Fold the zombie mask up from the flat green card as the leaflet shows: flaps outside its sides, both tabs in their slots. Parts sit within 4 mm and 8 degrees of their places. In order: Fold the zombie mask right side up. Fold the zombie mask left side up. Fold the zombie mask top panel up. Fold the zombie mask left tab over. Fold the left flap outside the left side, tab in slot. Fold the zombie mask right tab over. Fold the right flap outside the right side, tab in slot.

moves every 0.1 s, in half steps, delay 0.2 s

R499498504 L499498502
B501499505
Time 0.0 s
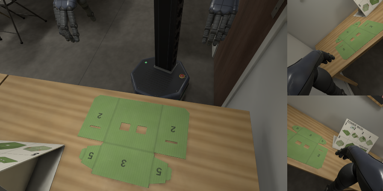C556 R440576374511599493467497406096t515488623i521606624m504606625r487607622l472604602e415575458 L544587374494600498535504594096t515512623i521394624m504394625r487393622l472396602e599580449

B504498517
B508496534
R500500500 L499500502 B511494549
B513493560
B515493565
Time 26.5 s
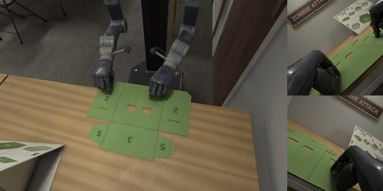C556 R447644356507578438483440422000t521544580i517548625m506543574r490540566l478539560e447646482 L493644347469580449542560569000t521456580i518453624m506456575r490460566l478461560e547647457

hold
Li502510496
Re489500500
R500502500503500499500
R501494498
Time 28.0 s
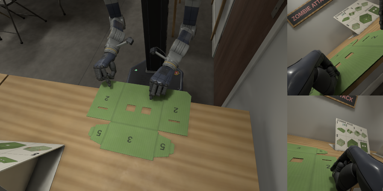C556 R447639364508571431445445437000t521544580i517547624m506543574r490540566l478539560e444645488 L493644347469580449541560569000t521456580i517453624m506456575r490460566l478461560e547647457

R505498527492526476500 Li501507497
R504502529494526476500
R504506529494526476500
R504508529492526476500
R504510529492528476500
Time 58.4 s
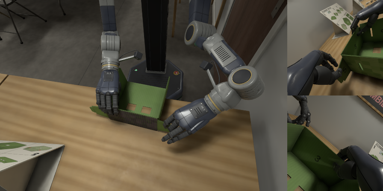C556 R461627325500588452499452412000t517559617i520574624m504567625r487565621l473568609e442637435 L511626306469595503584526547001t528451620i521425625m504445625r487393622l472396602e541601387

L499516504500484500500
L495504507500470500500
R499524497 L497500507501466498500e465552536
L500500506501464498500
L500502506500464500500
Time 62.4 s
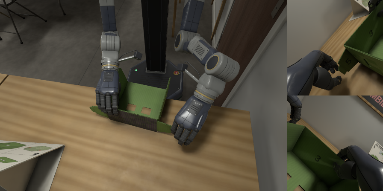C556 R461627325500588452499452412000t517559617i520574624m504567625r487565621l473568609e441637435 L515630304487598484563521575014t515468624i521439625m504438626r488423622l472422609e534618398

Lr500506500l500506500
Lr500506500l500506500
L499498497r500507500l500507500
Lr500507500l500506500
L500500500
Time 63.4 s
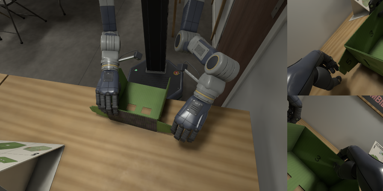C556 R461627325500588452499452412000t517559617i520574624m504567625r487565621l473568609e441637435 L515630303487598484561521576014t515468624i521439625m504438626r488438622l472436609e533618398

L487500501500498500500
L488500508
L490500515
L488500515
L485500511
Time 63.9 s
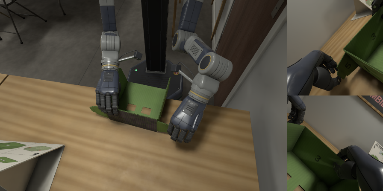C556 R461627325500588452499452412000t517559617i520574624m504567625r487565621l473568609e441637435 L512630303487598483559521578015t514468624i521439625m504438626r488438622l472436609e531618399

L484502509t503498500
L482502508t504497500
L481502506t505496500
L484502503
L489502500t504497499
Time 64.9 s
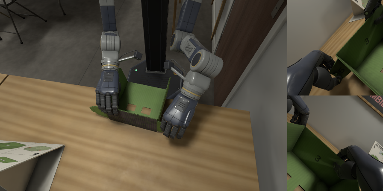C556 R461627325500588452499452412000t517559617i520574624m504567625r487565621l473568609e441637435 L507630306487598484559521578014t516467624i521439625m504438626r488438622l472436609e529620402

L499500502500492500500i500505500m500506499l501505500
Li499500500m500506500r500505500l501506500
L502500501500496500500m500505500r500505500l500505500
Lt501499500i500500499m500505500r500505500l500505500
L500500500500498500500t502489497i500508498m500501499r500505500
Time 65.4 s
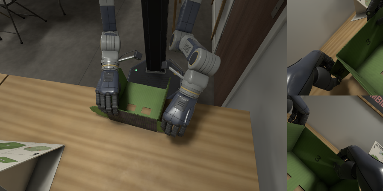C556 R461627325500588452499452412000t517559617i520574624m504567625r487565621l473568609e441637435 L507630307488598483555521581011t514469625i521441626m504446626r488444622l473443609e528621403

L500500500500496500500t503479493i500513496m501503497r500503500l500502500
Lt503473489i499516494m501505496
L499500502t502479491i499515494m500506496
Lt501480491i499516493m500506497
Lt502477489i499518492m500507496
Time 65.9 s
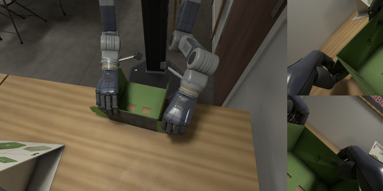C556 R461627325500588452499452412000t517559617i520574624m504567625r487565621l473568609e441637435 L507630307489598483553521582000t516460622i521444625m505448624r488450622l472447609e528621403

L500500500t501481492i498514494m501505497
R499526497502502501500 L501506496500494500500t500493497i497505498m500502499
R500528496502506501500 L505512493501486498500t499501500i497498500m500499500r500499500l500499500
R500528496504508501500 L504514495503476497500t500502500i500497500m500498500r500497500l500497500
R498530495504508501500 L500514500508468497500t499504500i500496500m500497500r500496500l500496500
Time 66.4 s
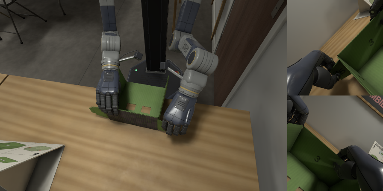C556 R461627325499588452498452412000t517559617i520574624m504567625r487565621l472569609e442637435 L507630306489598482550521584000t517460622i521445625m504448624r488450622l472447609e528622404

R498532495504508501500 L496508505508464497500t500504500i500495500m500495500r500495500l500495500
R498534495504508500500 L493506506505464498500t500515501i500488500m500485501r500484500l500483500
L492506505503464499500t500523501i500483500m500485500r500480500l500482501
L492506503503462499500t500524501m500486501r500485500l500486500
R497534497504502501500 L492504505503462499500t500509501m500490501r500490500l501491499
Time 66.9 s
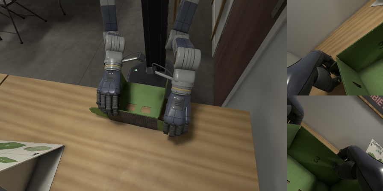C556 R461628324496588452492452413000t517559617i520574624m504567625r487567621l472571609e443637435 L507633307496599485522515596022t515472623i522434625m504437624r488437622l472434610e524623407

L493502508503464499500t500499501
L496500509501470498500t500495500
L498500512500476500500t500496500
L503502516500486500500
L504504519
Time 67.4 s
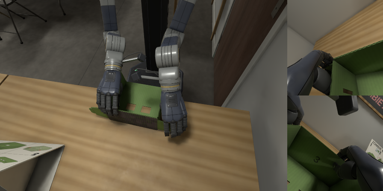C556 R461628324496587452492451413000t517559617i520574624m504567625r487567621l472571609e443637435 L506633310502599486491514599045t515484624i522424625m504424625r488423622l473422609e519623409

L506502519500502500500
L506502519502506501500
L504502519502510501500
L504500517500514500500
L505500515498522499500
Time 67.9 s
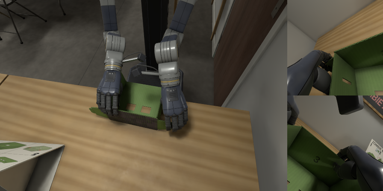C556 R461628324496587452492451413000t517559617i520574624m504567625r487567621l472571609e443637435 L507633315501599486489514598045t515483624i522423625m504423626r488423622l473422609e519626413

L506500513498532499500i499502501m501502500
L507498511496538500500
L505498508496538500500i499505500m500501499
L504500506495536502500
L504500506492534503500i500505499m500499500
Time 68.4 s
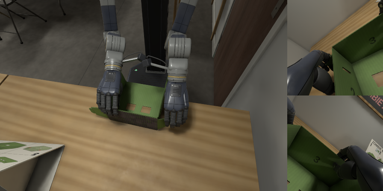C556 R461628324496587451492451413000t517559617i520573624m504567625r487567621l472571609e443637435 L509633319498599484516517597045t515483624i521421626m504424626r488423622l473422609e523630415

L502500505492530503500
L501498503495524502500i501504500
L499498502497514501500
L500500500i501502500
Li501501500
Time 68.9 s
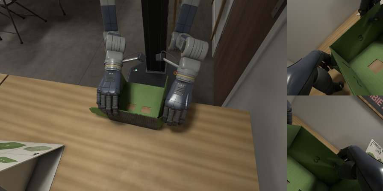C556 R461628324496587451492451413000t517559617i520573624m504567625r487567621l472571609e443637435 L509633320491597480541522589043t515483624i520425625m504423625r488423622l473422609e528632415

Li501500500
L499500502500502500500
L500500511497516501500
L503498520497528501500i501500500
L502498518497530501500
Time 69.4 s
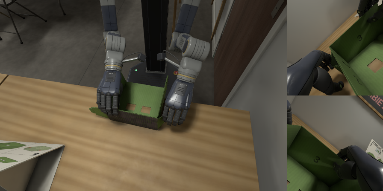C556 R461628324496587451492451413000t517559617i520573624m504567625r487567621l472571609e443637435 L509633320490597480543523587043t515483624i521425625m504423625r488423622l473422609e529632415

L497500507499530502500e502492488
L495502502500528500500i500499500
L496502500500526500500
L494502498500524500500
L492502499500522500500
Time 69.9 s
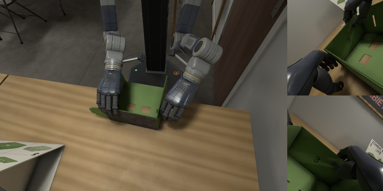C556 R461628324496587451492451413000t517559617i520573624m504567625r487567621l472571609e443637435 L509632323483597482566524571044t515483624i521424625m504423625r488423622l473422609e531631412

L489502502501514498500
L488502504
L485502505
L485502507i502498500
L485502505
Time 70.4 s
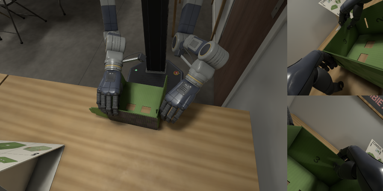C556 R461628324495587451492451413000t517559617i520573624m504567625r487567621l472571609e443637435 L509632323482597484572524564043t515483624i520425625m504423625r488423622l473422609e532629410

Li503496500
hold
Li504495500
R497532497t502510494i500489499m501492498l501498500 Lt500496500i502499501m500504500r500504500l500504500
R497526497t501504498i500496500m500497499r500499500l500499500 L492494499t500491499i501502500m500502500
R497518497t500499500i500501500m500501500r500501500l500501500 L498484495501502498500t501480496i501509499m500505499
R497512497t500498501i500501500m500502500r500502500l500502500 L506466489499498497500t502470491i500515496m500508498
R496504499t500496501i500502500m500503500r500503500l500503500 L515450489499494497500t499506501i501496501m500501500
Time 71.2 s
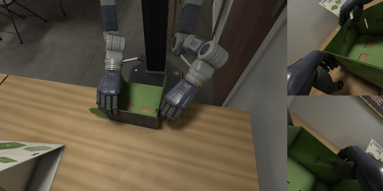C556 R461628324496588452492452413000t517559617i520575624m504568626r487568622l471573610e443637435 L508632323481597485573524564033t516476624i520430625m504426625r488427622l473425609e532628409

R497498501t499495501i500502500m500504500r500504500l500503500 L516432491500488500500
R499494502t498472505i500512501m500511500r500511500l500509500 L507424494499484502500
R499478502t498461505i500514501m500508500r500508500l502507500 L479438492494482504500i500497500
R499460502t499469504i500508500m500503499r500503500l501504500 L457460490490484505500
R499448502i500499500m500498500l501498500 L458480493492488505500
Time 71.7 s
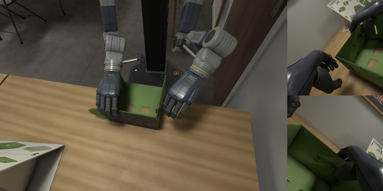C556 R461628324495588454492453412014t516549620i520581625m504575626r487574622l471579610e443636434 L511618320482597483567525570033t515476624i521428626m504428625r488427622l473425609e531623403

R497444503500498500500i500495500l500497500 L470494495493492506500
R486450503503492499500i500494500l500497500 L475500497494494504500
R472460506508486497500i501493501 L477502498495494502500
R457472512510476495500i501493500 L475500497495494502500
R446480514513470494500i500493500 L475500497494494504500
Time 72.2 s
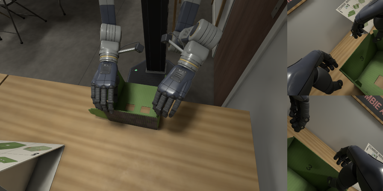C556 R459616324496589454494454411048t515518624i520585625m504577626r487577622l472580610e443632428 L502612317480595474558532574036t515478624i521428625m504428625r488427622l473425609e527623405

R444488513513468494500 L477500498494494504500
R449494511514466492500i500498500 L477500500494496504500
R455502506514466492500 L479500498497496503500
R460508504513468494500 L484500498497496503500
R463512503513468494500 L484500498497496503500
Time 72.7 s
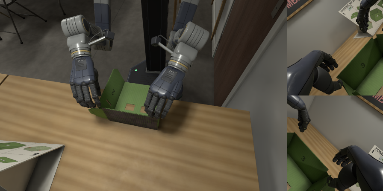C556 R447611327512593466516464408043t515518624i521576625m504577626r487577622l472579610e433627423 L495612316478592469553538576036t515478624i521428625m504428625r488427622l473425609e524625408

R464512504513468494500 L485500499497496503500
R469510503511472493500 L485500499497496501500
R476510502508478495500 L485498499496496500500
R487506501505488498500 L484498498495498502500
R497500503 L487500499497498503500
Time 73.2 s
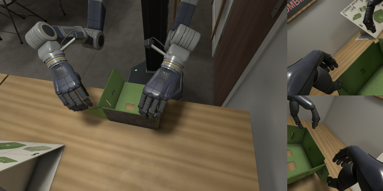C556 R436615328526595484543474414043t515518624i521576625m504577626r487577622l472579610e423618417 L490612315478591465549541577036t515478624i521428625m504428625r488427622l473425609e523626410

L493500502
R501498503500500500500
hold
hold
hold
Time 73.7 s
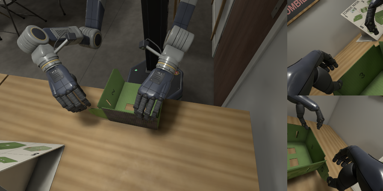C556 R435615328527595487546475415043t515518624i521576625m504577626r487577622l472579610e423617416 L487612314477590463548543577036t515478624i521428625m504428625r488427622l473425609e522626411

hold
L503498503
R503498503
L503498503
hold
R502498501
hold
Rt513512501i500499500m500492501r501514500l503504500
Rt512518500m500493502r501515500l502513497
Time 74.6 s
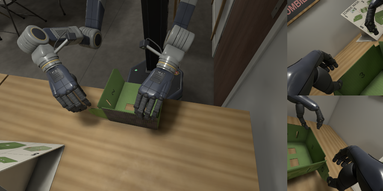C556 R435615328527595487546475415043t515518624i521576625m504577626r487577622l472579610e423617416 L487612314477590463548543577036t515478624i521428625m504428625r488427622l473425609e522626411

Rt509519499m500493502r501515500l501513497
Rt503522495m500492500r500512499l499512496
Rm500491499r500509499l499507498
Rt501510497m500490498r500507500l499505498
Rm500491498r500505500l500504499
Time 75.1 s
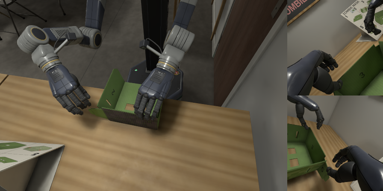C556 R435615328527595487546475415008t528546621i521575625m504564627r488599621l473596606e423617416 L487612314477590463548543577036t515478624i521428625m504428625r488427622l473425609e522626411

Rr500504500l500504499
Rr500504500l499504498
Rl499504498
hold
hold
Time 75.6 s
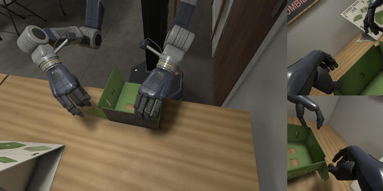C556 R435615328527595487546475415001t528550620i521575625m504555625r488606622l473601604e423617416 L487612314477590463548543577036t515478624i521428625m504428625r488427622l473425609e522626411

L500522500499496502500t500495500i500504500m500504500r500505500l500505500
R500498500498498499500 L499542497497494501500
R501498498 L500546500t500495500i500504500m500504500r500505500l500505500
R499498497 L500538500t500496500i500504500m500504500r500505500l500505500
R501500498500498500500 L502532501t500496500i500504500m500504500r500505500l500505500
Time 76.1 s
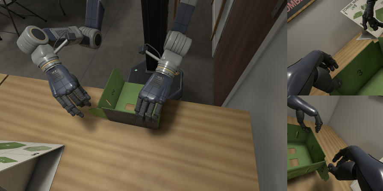C556 R435615328528595487547474415000t528550620i521575625m504555625r488607622l472605602e423617416 L487618314478590462545544577028t515474624i521431625m504431625r488432622l473430609e523628414

R500500500 L501526503t500496500i500504500m500504500r500505500l500505500e498508512
R500498500 L501516503t500496500i500504500m500504500r500505500l500505500
R500498500 Lt500496500i500504500m500504500r500505500l500505500
R500498500500498500500 Lt500496500i500505500m500504500r500505500l500505500
Lt500496500i500505500m500505500r500506500l500505500
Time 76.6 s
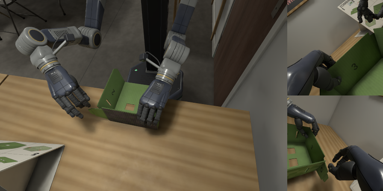C556 R435615327528595487548474416000t528550620i521575625m504555625r488607622l472605602e423616416 L487625314478590462545544577016t515468624i521437625m504437625r488439622l472438609e523631417

Lt500496500i500505500m500505500r500506500l500505500
L501500503t500496500i500505500m500505500r500506500l500505500
Lt500500499i500500499m500505500
Lt500501500m500505500
L502506501t500493498i500505498m500501499l500502500
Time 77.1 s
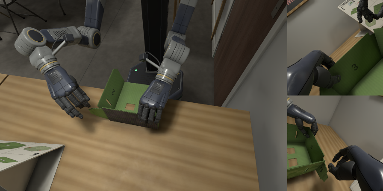C556 R434615327528595487548475416000t528550620i521575625m504555625r488607622l472605602e422615415 L487625314478590462545544577006t515464625i521442626m504445625r488448622l472446609e523631417

L501510498t502480493i499512497m500502498
L500512500t504469486i499517494m500505496
R502500501 L500514500t504468484i498520492m500507497
L500514500i498521491m500506497
L500514500500500500500t502470485i497520491
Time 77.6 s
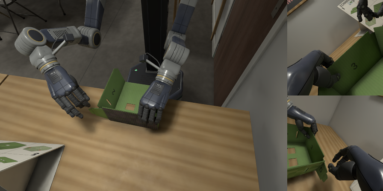C556 R435615327528595487548474416000t528550620i521575625m504555625r488607622l472605602e422615415 L487626314478590462545544577000t516460623i522444625m504448624r488449622l472448609e524632418

hold
Lt502471485
hold
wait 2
R501500498
hold
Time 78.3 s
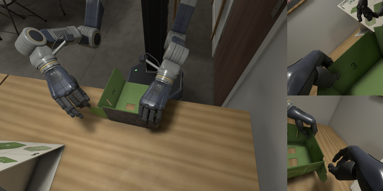C556 R435615327528595487548475416000t528550620i521575625m504555625r488607622l472605602e423615415 L487627314478590462545544578000t516458623i519444625m504448624r488449622l472448609e523632418

hold
R502498501 Lt502473486i500521491m501507496
hold
R502508501
R501522503
R502534505
R502538505
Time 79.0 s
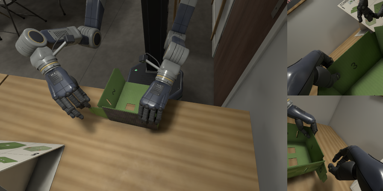C556 R435616327528595487548474416000t528550620i521575625m504555625r488607622l472605602e423615415 L487627314478590462545544578000t516458623i521444625m504448624r488449622l472448609e524632418

R501536503
R502534501
R502530501
R502528501
R502520501499508502500 Lt500473487
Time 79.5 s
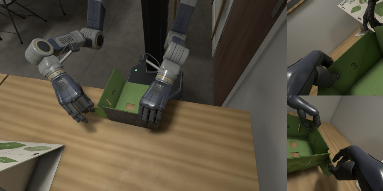C556 R435626328528595487548475416000t528550620i521575625m504555625r488607622l472605602e424620419 L487627314478590462544544578000t516458623i521444625m504448624r488449622l472448609e523632418

R505510504499524502500
R508500507500534500500
R506498507500536500500
R504500506500536500500
R504500506500536500500
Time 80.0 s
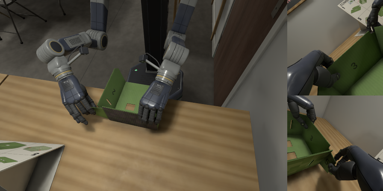C556 R436629328524595481529474408001t528550620i521575625m504555625r488607622l472605602e428628425 L487627314478590462544544578000t516459623i521444625m504448624r488449622l472448609e523632418

R507500505500536500500
R509500505500536500500m501499500
R509500505500536500500m501498500
R511500504500536500500m501496499
R514500503500536500500m500495499
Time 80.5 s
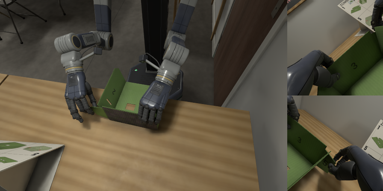C556 R436629329518595474499474403001t528549620i521575625m504556626r488607622l472605602e433632429 L487627314478590462544544578000t516459623i521444625m504448624r488449622l472448609e523632418

R514500503500536500500t500502499m500494498
R515500501502536501500t501505497m500494497
R517502500502536501500m500494496
R518500498500536500500t501506496m500495496
R519500496500536500500t501507496
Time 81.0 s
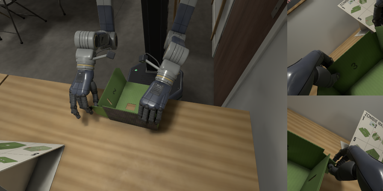C556 R438629330507595470463474411001t528549620i521575625m504554625r488607622l472605602e440635432 L487627314478590462544544578000t516459623i521444625m504448624r488449622l472448609e523632418

R514498497500528500500 Lt499474487i498522490
R510498497500514500500
hold
R504498500
hold
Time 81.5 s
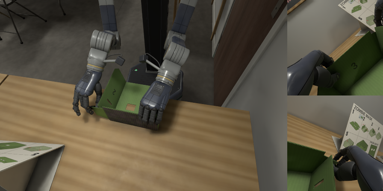C556 R440630329500595468445474421000t527551619i521575625m504554624r488607622l472605602e444634430 L487627313478590462544544578000t516459623i522444625m504448624r488449622l472448609e523632417

Rt494488505i500498500m500508501r500498500l500498501
R499492497500490500500t488481506i500489500r500489500l500492504
R493484497500478500500t489483505i500488500r500488500l500492504
R484476496502470501500t494493502i500497500m501499500r500488500l500492504
R482468495502466501500t499506498i500501499m501497499r500485500l501488504e468486483
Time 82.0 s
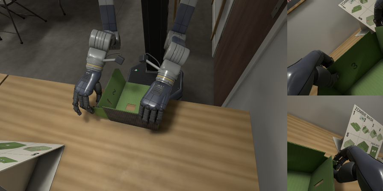C556 R440628329502595468449474418012t519538623i521569626m503561625r488599622l472599605e443634430 L487627313478590462544544578000t516459623i522444625m504448624r488449622l472448609e523632417

R482464495502464501500t501514495i500498498m500496498r500479500l501481503
R484466498501462503500t500496500i500499500m500502500r499485500l500484502
R482478497503464508500t499491502i500498501r500499500l500494500
R481492495505466515500r500496500l500492499
R481502495506466517500i500496500r500487500l500491499
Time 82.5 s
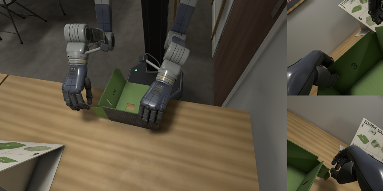C556 R435620328510596473483475405012t515536623i521565625m504561625r487576622l473578610e434629425 L487627313478590462544544578000t516459623i522444625m504448624r488449622l472448609e523632417

R480504497506468517500t501504499i500497499m500498500r500485500l500488500
R484514498503474514500t502513496i499494498m500496499
R492530499502482507500t502517494i499493497m500495498
R497542501501490503500t501511496
R499542502501494503500t498488504i501503502m500504501
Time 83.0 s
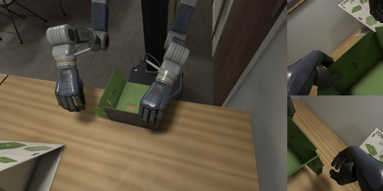C556 R431622327503598479510478403003t516541622i521559624m504559624r488563622l473565610e430626423 L487627313478590462544544578000t516459623i522444625m504448624r488449622l472448609e523632417

R502530501
hold
Rt500496501
Lt498475488i497523489
hold
